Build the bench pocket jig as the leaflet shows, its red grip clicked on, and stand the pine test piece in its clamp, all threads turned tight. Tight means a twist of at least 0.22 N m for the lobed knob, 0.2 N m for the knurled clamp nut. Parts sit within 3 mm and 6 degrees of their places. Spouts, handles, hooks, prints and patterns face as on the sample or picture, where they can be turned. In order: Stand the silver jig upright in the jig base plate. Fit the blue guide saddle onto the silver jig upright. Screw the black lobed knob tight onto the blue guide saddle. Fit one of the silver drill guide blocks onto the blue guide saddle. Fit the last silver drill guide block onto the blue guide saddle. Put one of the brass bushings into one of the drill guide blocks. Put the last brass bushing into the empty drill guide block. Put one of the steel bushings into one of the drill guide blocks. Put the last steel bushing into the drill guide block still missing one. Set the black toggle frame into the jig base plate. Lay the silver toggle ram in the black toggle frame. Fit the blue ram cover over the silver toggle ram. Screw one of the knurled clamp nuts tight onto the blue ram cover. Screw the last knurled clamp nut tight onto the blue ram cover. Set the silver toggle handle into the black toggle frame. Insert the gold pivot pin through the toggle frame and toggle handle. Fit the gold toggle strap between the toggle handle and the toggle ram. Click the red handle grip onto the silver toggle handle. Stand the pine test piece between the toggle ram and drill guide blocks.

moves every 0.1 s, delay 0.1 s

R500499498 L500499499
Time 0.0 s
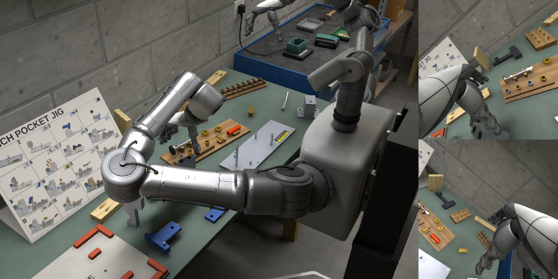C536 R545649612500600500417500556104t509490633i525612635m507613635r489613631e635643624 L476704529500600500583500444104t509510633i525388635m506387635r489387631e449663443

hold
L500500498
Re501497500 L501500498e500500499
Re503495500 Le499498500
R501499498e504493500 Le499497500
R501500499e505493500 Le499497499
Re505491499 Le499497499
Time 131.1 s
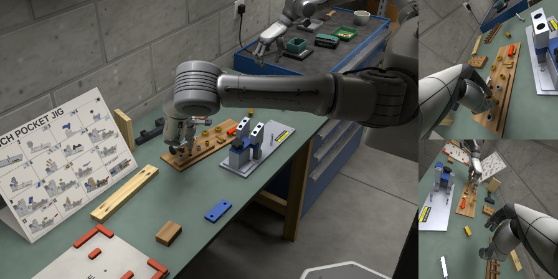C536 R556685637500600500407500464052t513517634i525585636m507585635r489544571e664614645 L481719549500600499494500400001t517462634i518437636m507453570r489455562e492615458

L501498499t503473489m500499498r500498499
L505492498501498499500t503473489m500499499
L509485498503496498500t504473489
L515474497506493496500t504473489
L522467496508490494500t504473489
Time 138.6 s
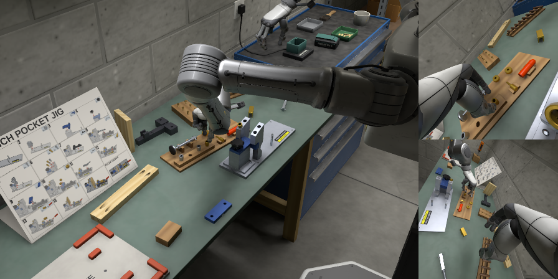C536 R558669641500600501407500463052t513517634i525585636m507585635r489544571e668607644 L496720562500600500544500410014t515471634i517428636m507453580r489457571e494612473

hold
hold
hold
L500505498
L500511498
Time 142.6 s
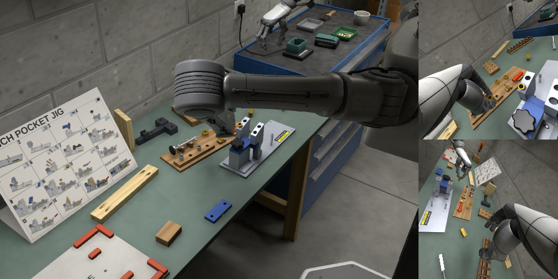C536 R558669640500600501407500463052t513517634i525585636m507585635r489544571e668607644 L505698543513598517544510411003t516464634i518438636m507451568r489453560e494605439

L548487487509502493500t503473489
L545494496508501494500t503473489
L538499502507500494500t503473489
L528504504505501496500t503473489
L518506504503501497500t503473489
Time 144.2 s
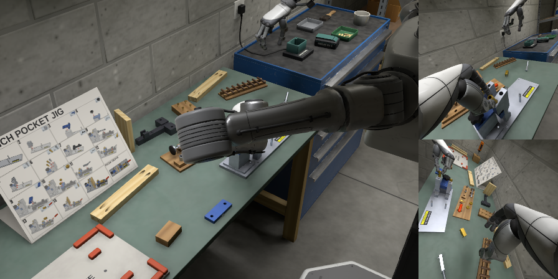C536 R558669640500600501407500463052t513517634i525585636m507585635r489544571e667607644 L533696541526590534544520413003t516464634i518438636m507451568r489453560e495624428

Lt504473489
Lt504473489
L501500500t504473489
L501502500t504473489
L502504501t504473489
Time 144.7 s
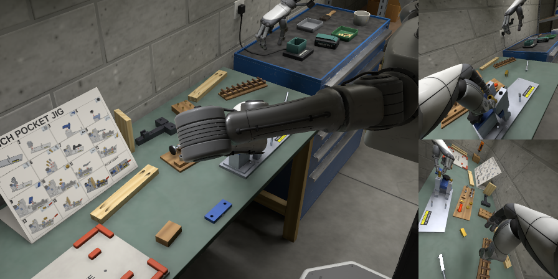C536 R558669640500600501407500463052t513517634i525585636m507585635r489544571e667607644 L533696541526590534544520413003t516464634i518438636m507451568r489453560e495624428

L502505501t504473489
L502506502t504473489
L503507502t504473489
L503508502499501500500t504473489
L503508502t504473489
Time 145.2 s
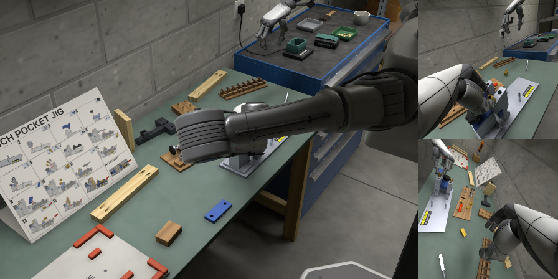C536 R558669640500600501407500463052t513517634i525585636m507585635r489544571e667607644 L533698542526590534544521413003t516464634i518438636m507451568r489453560e495626429

L503508503t504473489
L503508502t504473489
L503507502t504473489
L503506501t504473489
Lt503474489
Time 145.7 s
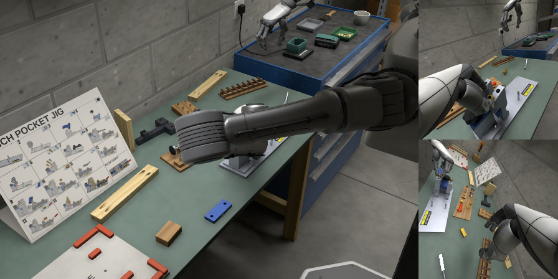C536 R558669640500600501407500463052t513517634i525585636m507585635r489544571e667607644 L534700542526591533543520412003t516463634i518438636m507451568r489453560e495627431

L502503500t503474489
L501500499t503474490
Lt503474490
L501500499t503473490
Lt503473490
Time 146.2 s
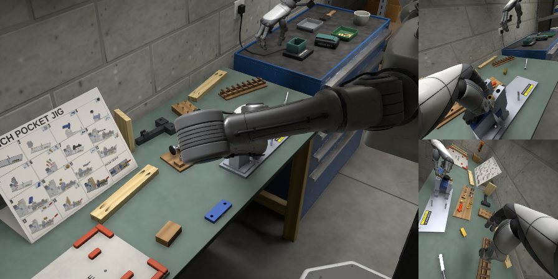C536 R558669640500600501407500463052t513517634i525585636m507585635r489544571e667607644 L534700543526591533543520412003t516464634i518438636m507451568r489453560e495627431

Lt503473489
Lt502479493i504522491
Lt501493498i501508498
Lt500501500i499500500
Li499500500
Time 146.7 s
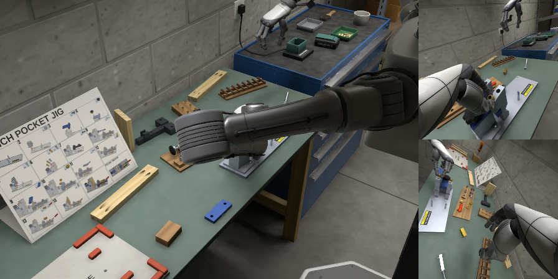C536 R558669640500600501407500463052t513517634i525585636m507585635r489544571e667607644 L534700542526591533544520412004t516464634i518438636m507451568r489453560e495627431

Lt500501500i500500499
Li500500499
Lt500502499i500497499
Lt499506500i499492500m500501503r500501503
Lt499507500i499490499m500501504r500503506
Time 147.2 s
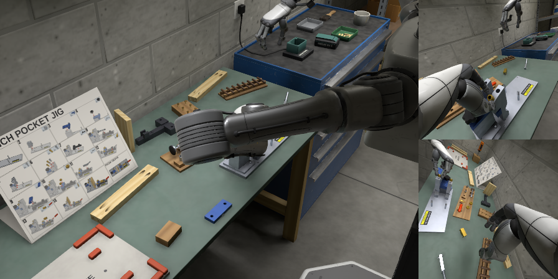C536 R558669640500600501407500463052t513517634i525585636m507585635r489544571e667607644 L534701542526591533543520412008t516467634i517435635m507451568r489453560e495627431

Lt499503501i499494500m500501508r500503507
Li500499500m500500505r500502507
Lt500498500m500499504
L500498499i500502500m500500502r500500503
L499492497m500500502
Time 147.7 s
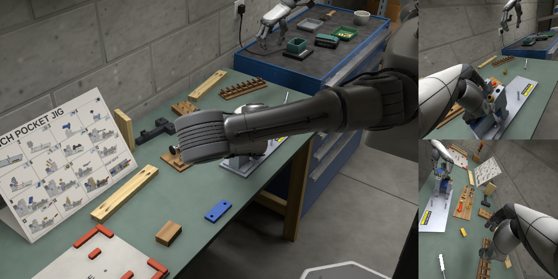C536 R558669640500600501407500463052t513517634i525585636m507585635r489544571e667607644 L534700542526591533543520412015t515471634i517428635m507452576r489457570e495627431

L497486495m500500502
L493485495500501501500m500500502
L489487497499502502500m500500502
L480491499498504504500
L471496501497506506500m500500502e499475503
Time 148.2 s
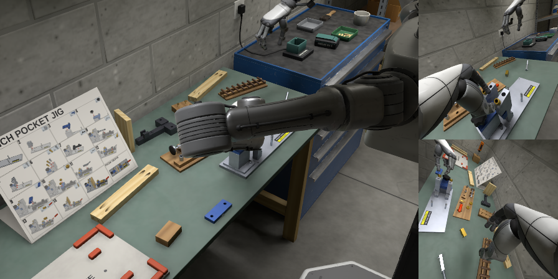C536 R558669640500600501407500463052t513517634i525585636m507585635r489544571e667607644 L530694541525591532541520411014t515470634i517428635m507453579r489457571e495621428

L460501501496507507500
L453504500495509508500
L450508500494510508500
L451512500494510509500
L452516500494510509500
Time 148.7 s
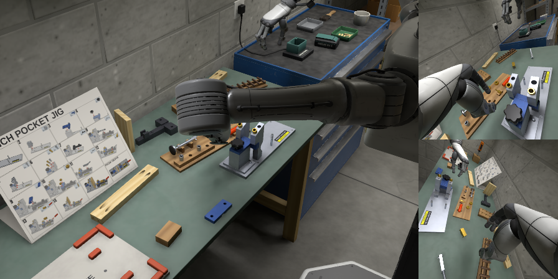C536 R558669640500600501407500463052t513517634i525585636m507585635r489544571e667607644 L509697541518596522526517405014t515470634i517428635m507453581r489456571e495610431

L454520501494511508500
L457525501493511508500
L460529501493510508500
L464531500493510507500
L469530500494509506500
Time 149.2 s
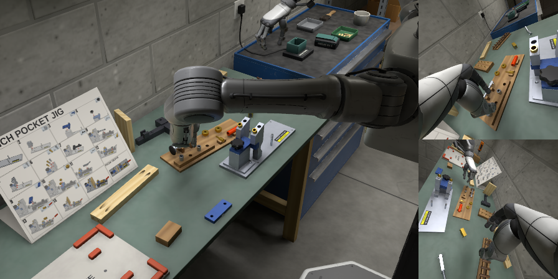C536 R558669640500600501407500463052t513517634i525585636m507585635r489544571e668607644 L485709542507599508505508400014t515470634i517428635m507453581r489456571e493610443

L477523500495507505500
L486515499497504504500
L493507499499502502500
hold
hold
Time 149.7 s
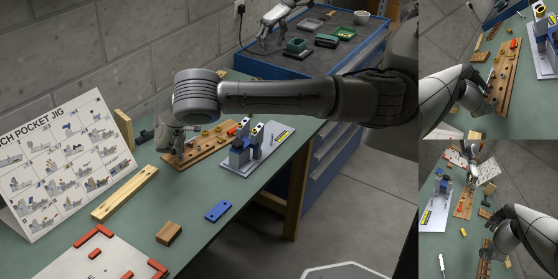C536 R558669640500600501407500463052t513517634i525585636m507585635r489544571e668607644 L473720542500600500493500400014t515470634i517428635m507453581r489456571e492616452

hold
L501505499
L502511500499500500500
L502514499
L501513499
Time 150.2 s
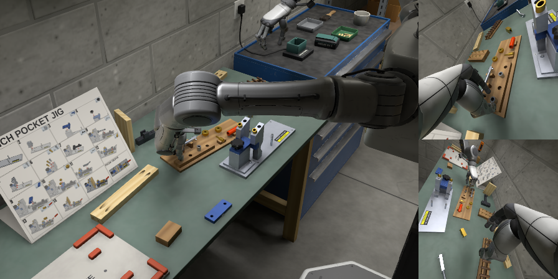C536 R558669640500600501407500463052t513517634i525585636m507585635r489544571e668607644 L474723542500600499493500400014t515470634i517428635m507453581r489456571e492618453

L501508499
L501502499
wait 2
Lt500499500i500501500
Lt501496500i500504500
hold
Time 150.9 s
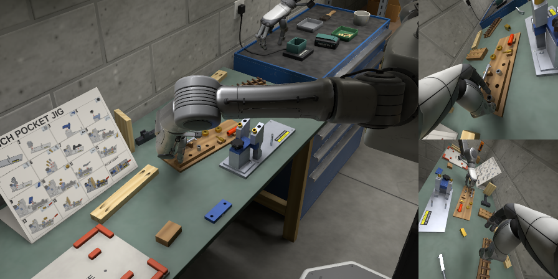C536 R558669640500600501407500463052t513517634i525585636m507585635r489544571e668607644 L474726542500600499493499400014t515470634i517428635m507453581r489456571e492621453

Lt501496500i500505500
Lt500497500i500505500
Lt500497500i500505500
Lt501497500i501505500
Lt500495499i501505498m500500499
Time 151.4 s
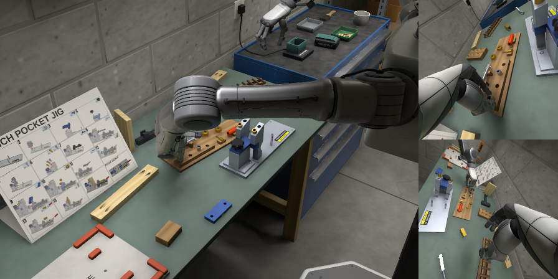C536 R558669640500600501407500463052t513517634i525585636m507585635r489544571e668607644 L474726542500600499493499400005t516465634i517435636m507453581r489456571e492621453

Lt501485495i502515494m500500497r500500498
Lt502475490i504524489m500500496r500500497
L501498499t503473489i505525489r500500497
L501493499t503474489i503526488m500500497r500500497
L501487499t503475490i501527488m500500497r500500497
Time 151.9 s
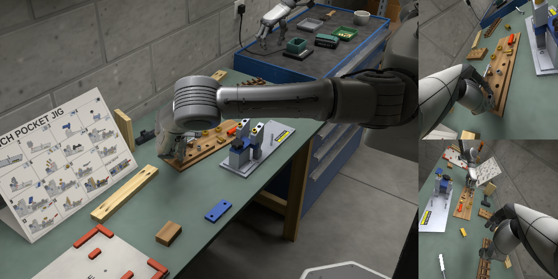C536 R558669640500600501407500463052t513517634i525585636m507585635r489544571e668607644 L474726542500600499493499400001t517462633i522437635m507452577r489456568e492621453

L500484499t502478491i504523490m500500497r500500497
L500484499t502486495i503515494m500500497r500499497
L501490498t501490497i500512496m500500497r500499497
Lm500500497r500499497
L501499499t502489497m500500497
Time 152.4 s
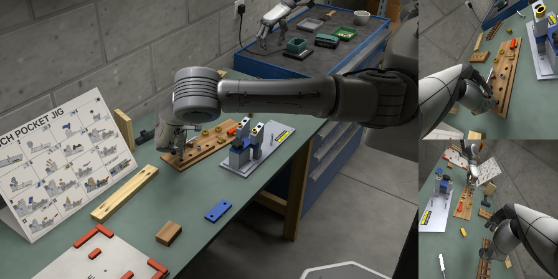C536 R558669640500600501407500463052t513517634i525585636m507585635r489544571e668607644 L474720542500600500493500400002t516463634i520437635m507452572r489456563e492615453

Li501512496m500500497r500499498
L501498499
L505492500501498500500
L510484501502496499500
L517472503503494498500
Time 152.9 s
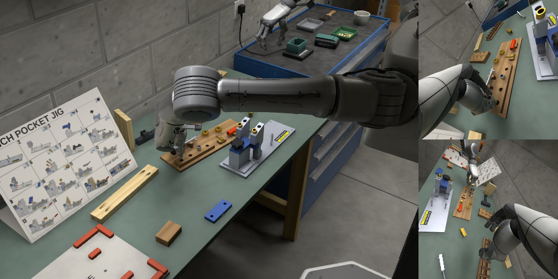C536 R558669640500600501407500463052t513517634i525585636m507585635r489544571e668607644 L475718542500600500494500400003t516464634i518437635m507452568r489454560e492614452

L523463504504492497500
L528458505505491496500t503486496m500499499r500499500
L530459505505491495500t503483494i502515494
L534462506505490494500t504481493i503518493
L538467507505490494500t504478492i504521491
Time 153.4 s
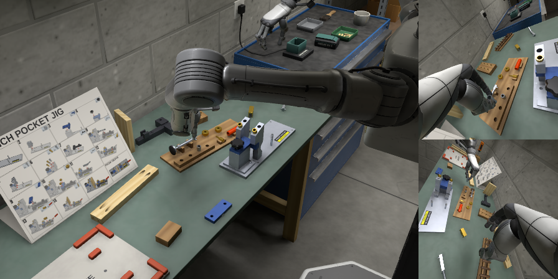C536 R558669640500600501407500463052t513517634i525585636m507585635r489544571e668607644 L487700545505600508509507401003t516463634i517437635m507451568r489454560e494601446

L542473508505490495500t504476491i504523490
L545479509505491495500t504474490i503526488e502490504
L548486510504491494500t504474489e500497510
L549494511504491494500e497507513
L544501509504492494500
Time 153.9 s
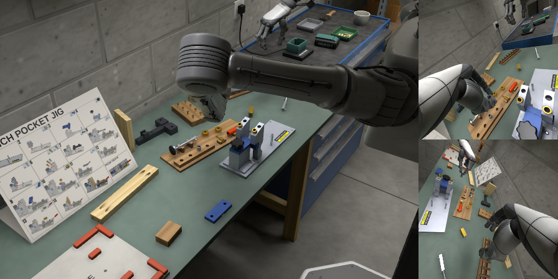C536 R558669640500600501407500463052t513517634i525585636m507585635r489544571e668607644 L509687550513598518528514405002t516462634i519437635m507451567r489453560e496594445

L536506507503493495500
L525509505502495497500
L516510503
L507506501501499499500t505478491i503523490
Lt504486495i501515494
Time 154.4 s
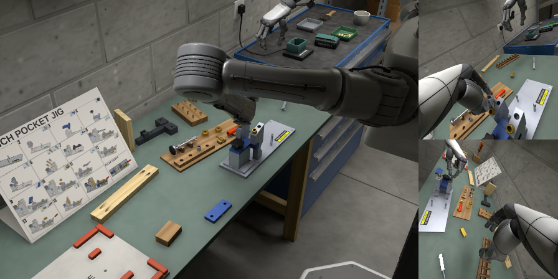C536 R558669640500600501407500463052t513517634i525585636m507585635r489544571e667607644 L526690555517596523539515409002t516462634i518437635m507451567r489453560e494602451

Lt504490497i500511496
Lt504489497
L501500499t504489497
L501502499t504488496
L501504499t504488496
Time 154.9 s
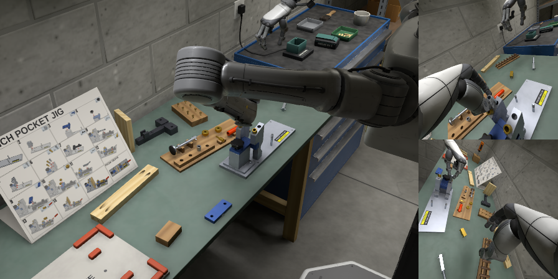C536 R558669640500600501407500463052t513517634i525585636m507585635r489544571e668607644 L526691555517595524540515410003t516463634i517437635m507451567r489453560e493603451

L501504500t504488496
L501504500t504489497
L501504500t504489497
L501503499t504489497
L501501499t504488497
